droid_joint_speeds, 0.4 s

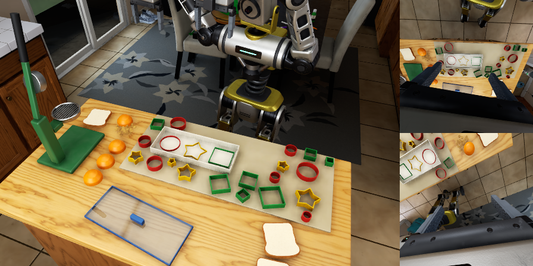R joints 6 138 20 92 -38 107 -163, 310 -348 1352, 0 0 -100, 0 -100 0, 110. L joints 163 -12 -136 49 -4 110 -136, 341 -38 1412, 0 0 -100, 0 100 0, 110. Torso joints 479. Base. Camera 1165 420 1843, -61 -38 -69, -53 85 -1

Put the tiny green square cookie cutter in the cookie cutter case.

[-0.02, 0.01, 0.00, -0.01, 0.00, -0.01, -0.01, 0.00, -0.02, -0.01, -0.01, -0.03, 0.00, 0.01, -0.01, 0.00, 0.000, 0.049, 0.000, -0.040]
